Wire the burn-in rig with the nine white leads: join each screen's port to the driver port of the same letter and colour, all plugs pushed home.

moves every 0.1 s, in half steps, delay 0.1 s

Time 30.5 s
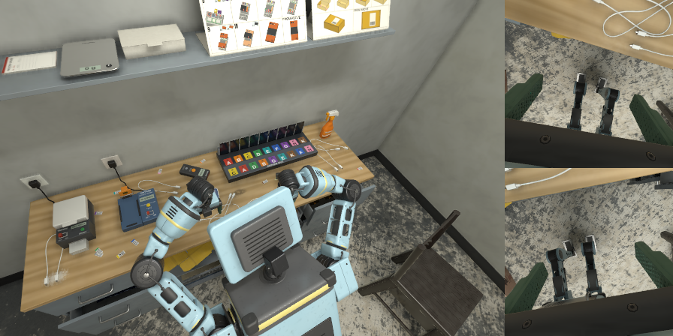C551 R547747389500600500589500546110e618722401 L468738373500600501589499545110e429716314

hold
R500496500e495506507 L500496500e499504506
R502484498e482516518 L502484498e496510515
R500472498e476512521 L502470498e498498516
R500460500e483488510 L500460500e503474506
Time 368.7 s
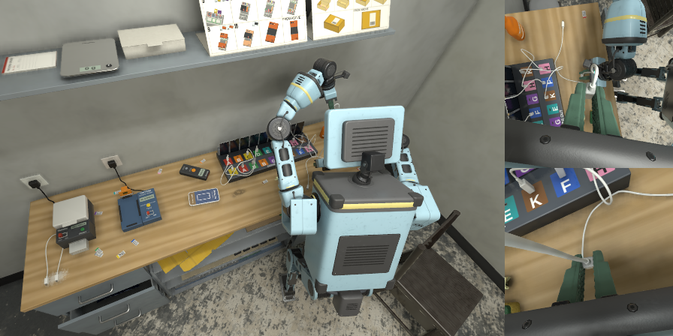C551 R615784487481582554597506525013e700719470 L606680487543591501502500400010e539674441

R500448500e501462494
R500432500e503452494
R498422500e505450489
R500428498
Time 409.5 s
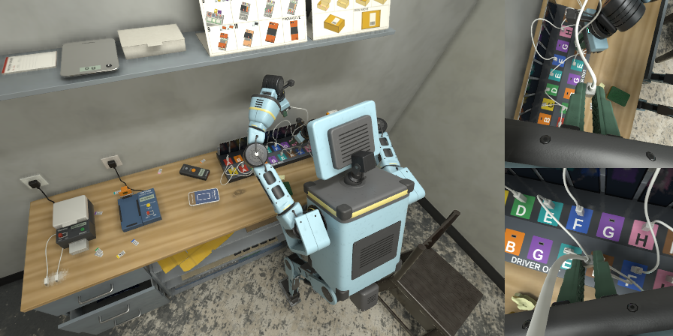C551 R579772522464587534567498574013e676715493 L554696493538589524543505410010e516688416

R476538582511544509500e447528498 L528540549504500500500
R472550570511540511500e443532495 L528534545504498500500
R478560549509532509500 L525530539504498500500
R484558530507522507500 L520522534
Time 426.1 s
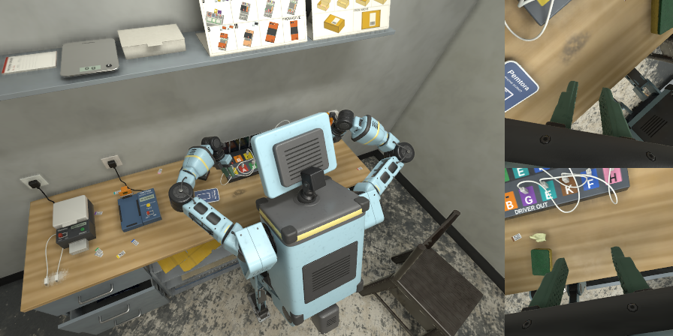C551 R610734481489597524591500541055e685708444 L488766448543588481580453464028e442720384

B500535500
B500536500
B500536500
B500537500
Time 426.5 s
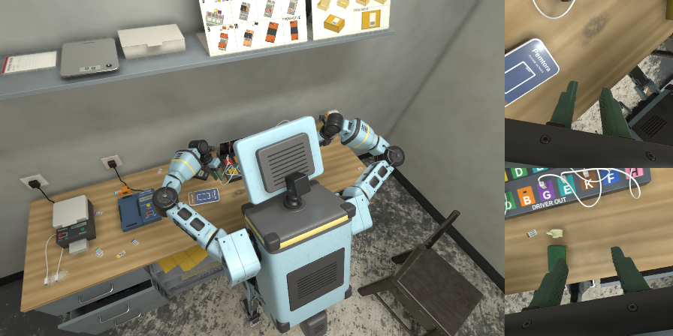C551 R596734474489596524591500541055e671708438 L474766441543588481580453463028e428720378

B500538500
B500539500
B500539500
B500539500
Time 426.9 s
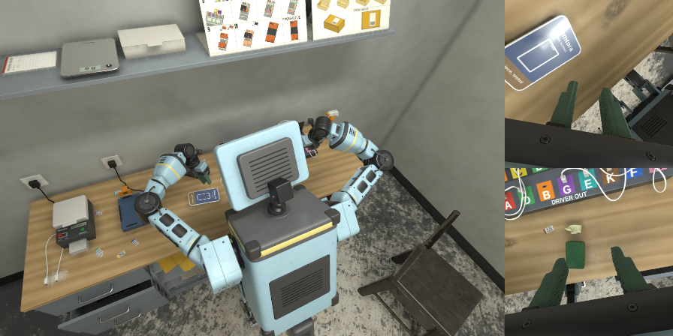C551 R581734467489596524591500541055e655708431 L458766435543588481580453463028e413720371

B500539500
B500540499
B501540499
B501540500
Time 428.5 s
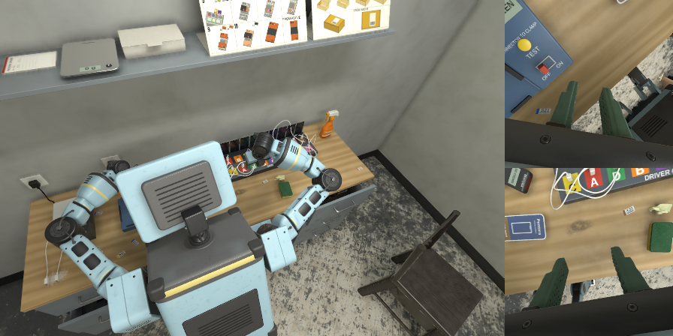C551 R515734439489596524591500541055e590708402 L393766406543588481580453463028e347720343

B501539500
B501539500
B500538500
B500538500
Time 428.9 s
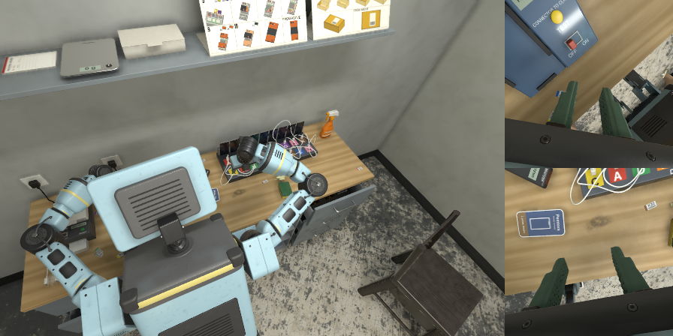C551 R499734432489596524591500541055e574708395 L377766400543588481580453463028e331720337

B500537500
B500536500
B500536500
B500535499
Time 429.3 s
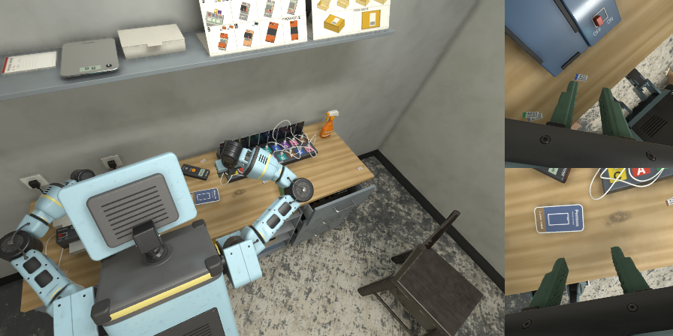C551 R484734426489596524591500541055e559708389 L362766393543588481580453463028e316720330

B500535499
B500534500
B500533500
B500532500
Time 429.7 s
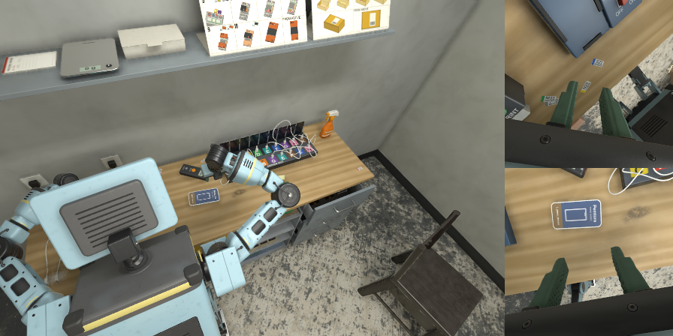C551 R470734419489596524591500541055e545708382 L348766387543588481580453463028e302720324

B500532500
B500531500
B500529500
B500528500
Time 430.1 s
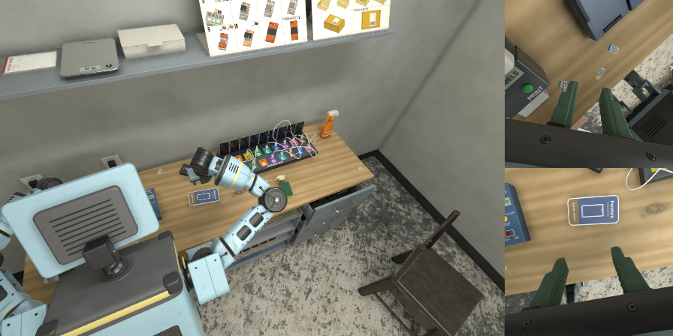C551 R458734414489596524591500541055e532708377 L335766381543588481580453463028e289720318

B500527500
B501526500
B501526500
B500525500
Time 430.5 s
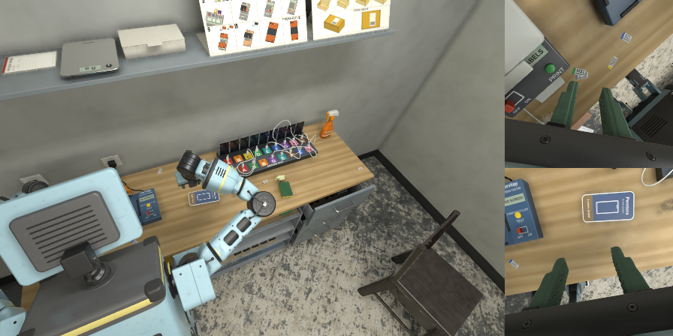C551 R447734409489596524591500541055e521708372 L324766377543588481580453463028e278720314

B500523499
B500522499
B500521500
B500520500
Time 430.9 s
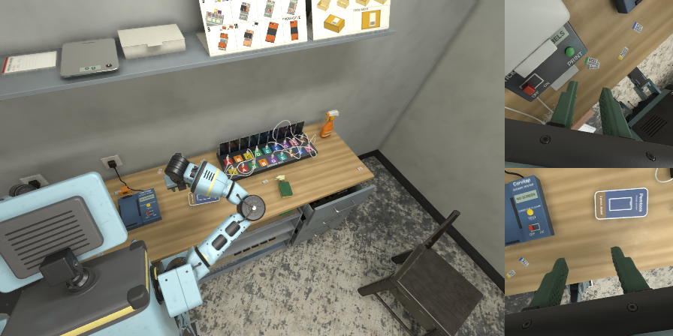C551 R437734405489596524591500540055e512708368 L315766373543588481580453463028e269720310

B500518500
B500517500
B500515500
B500514500
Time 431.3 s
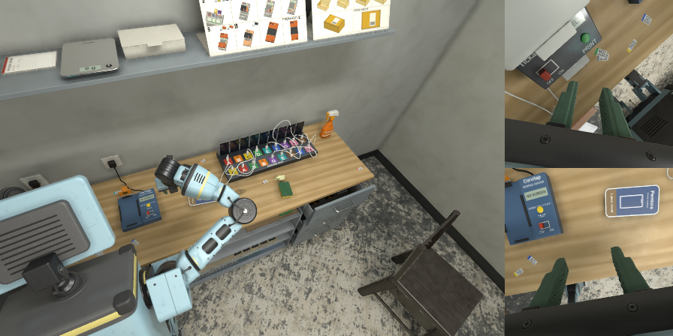C551 R429734402489596524591500540055e504708365 L307766370543588481580453463028e261720307

B500513500
B500512500
B500511500
B500509500
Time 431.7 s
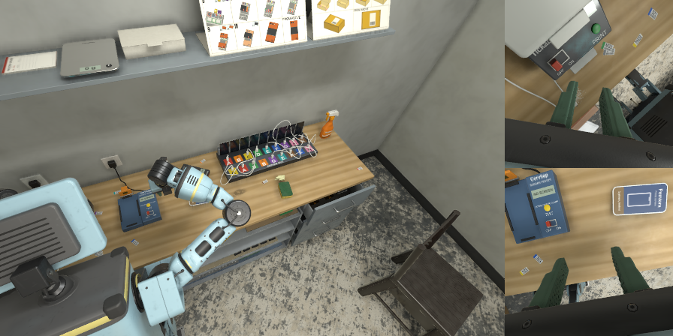C551 R424734399489596524591500540055e499708362 L302766367543588481580453463028e256720304

B500508500
B500507500
B500505500
B500503500
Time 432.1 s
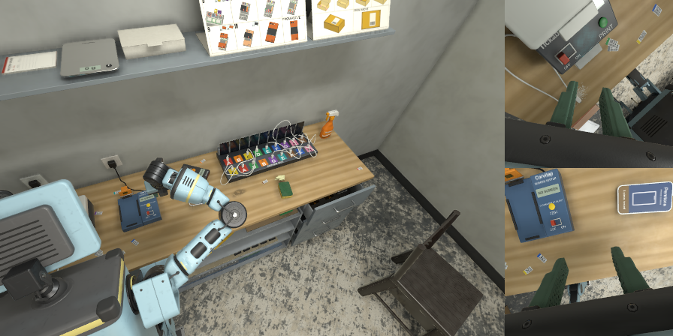C551 R421734398489596524591500540055e495708361 L299766366543588481580453463028e253720303

B500502500
hold
hold
hold
hold
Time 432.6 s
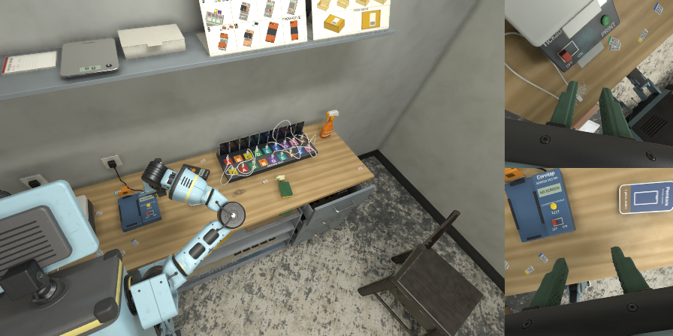C551 R420734398489596524591500540055e495708360 L298766365543588481580453463028e252720302

L499502494496498500503
L499506488492494503505
L498510480487490506500
L494512470481488508509
L493516463477484511500
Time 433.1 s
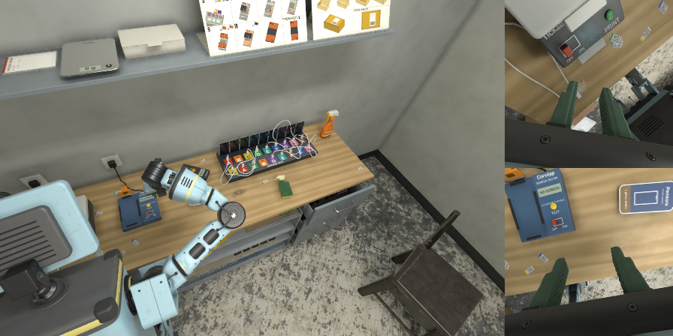C551 R420734398489596524591500540055e495708360 L297767363542588477583453469033e251720302

L495520456473480511504
L494522452469480514500
L492522453470480516504
L494520454472480516500
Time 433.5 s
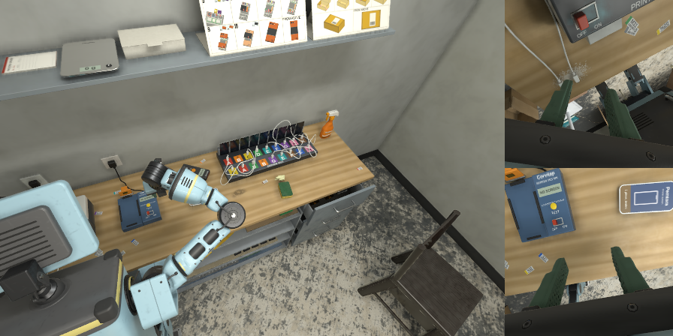C551 R420734398489596524591500540055e495708360 L296772354538586465590457490041e250720300

L494520452472480518504e495496491
L492522455472480518500e497492494
L492522455472480518504e498500496
L494520454472482520500
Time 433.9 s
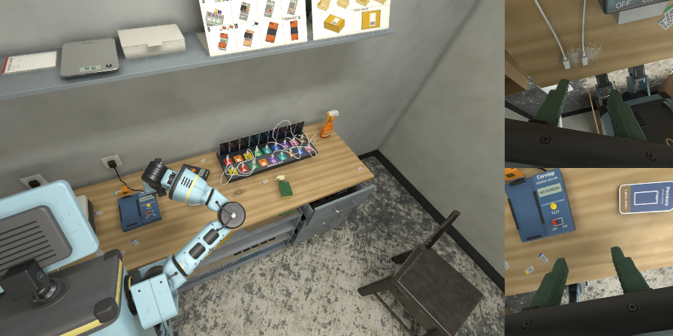C551 R420734398489596524591500540055e495708360 L294776343533582453594469513049e249720298

L494522452472482522503
L493524457474484519500
L493528461478486517500
L496534470484488514500
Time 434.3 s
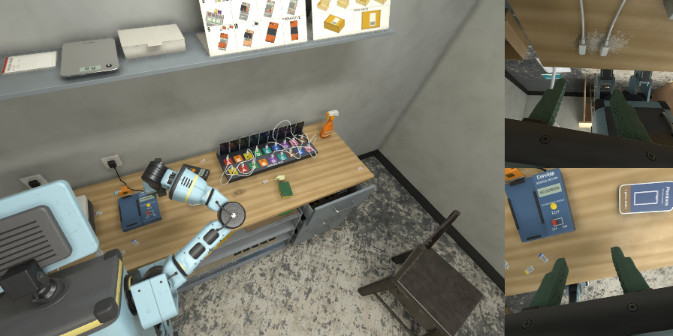C551 R420734398489596524591500540055e495708360 L293781334528576441595488530056e248721297

L498540480487492512500
L499542488493496507500
L499540494e503512506
L500530498500500500500
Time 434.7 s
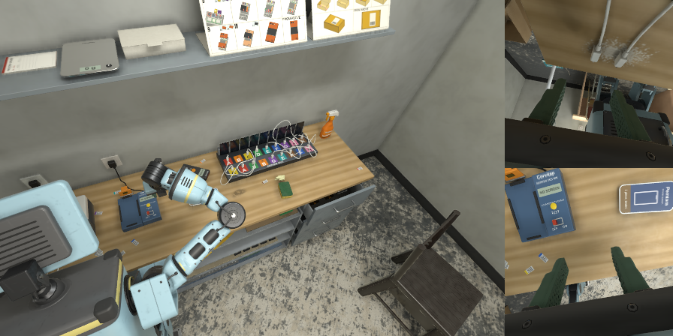C551 R420734398489597524591500540055e495708360 L292790329526572436593500537056e248725298

L500518500
L500510502
hold
hold
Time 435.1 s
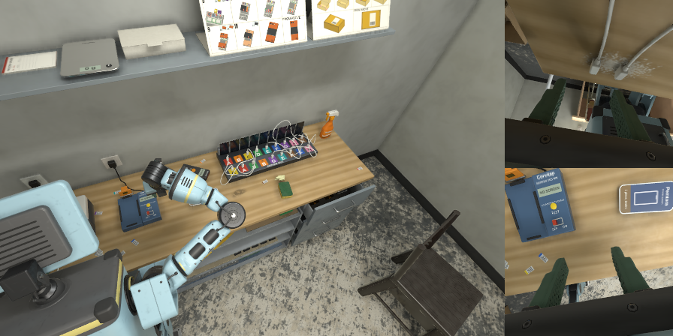C551 R420734398489596524591500540055e495708360 L292795328526572436593500537056e249726298

hold
L501500496500500500493
L505500493500500500473
L507500491
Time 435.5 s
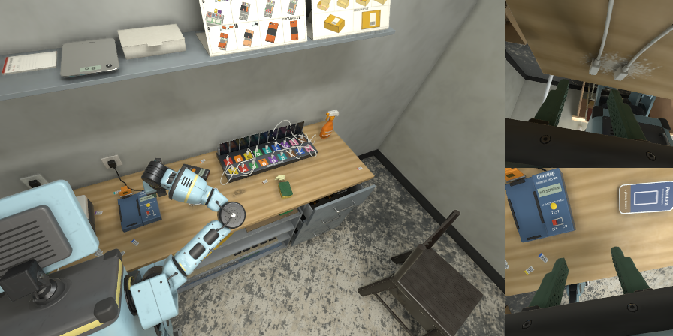C551 R420734398489596524591500540055e495708360 L292795328526572436593500537042e249727298

L509500489500500500483
L509502489
L507504491
L503508496
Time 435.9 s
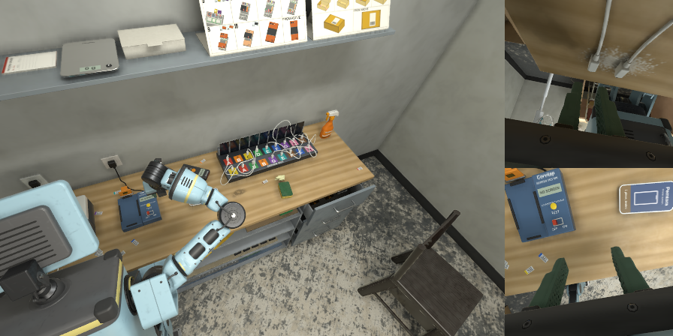C551 R420734398489596524591500540055e495708360 L294795326526572436593500537018e248727297

L500514500
L500522500
L500526500
L500526500
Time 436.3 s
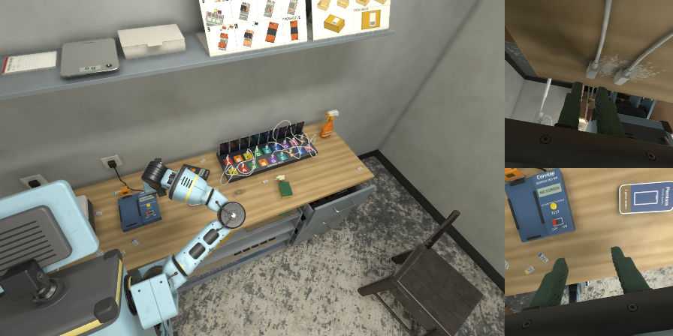C551 R420734398489596524591500540055e495708360 L294799325526572435593500537018e248728298

L500524500
L500522500
L500518500
L500514500
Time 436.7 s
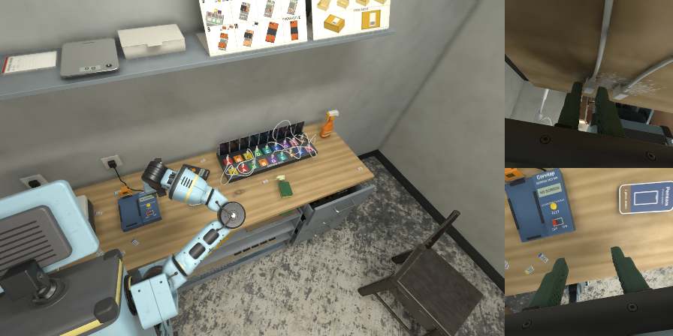C551 R420734398489596524591500540055e495708360 L294804325526572435593500537018e249731298

hold
L500502500
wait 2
L500502500500500500482
hold
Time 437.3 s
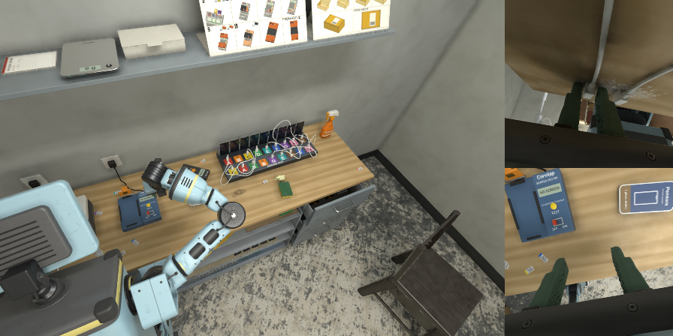C551 R420734398489596524591500540055e495708360 L294805325526572435593500537017e249732299

hold
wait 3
L498494500
L498484500
L500462500502502498500e495474495
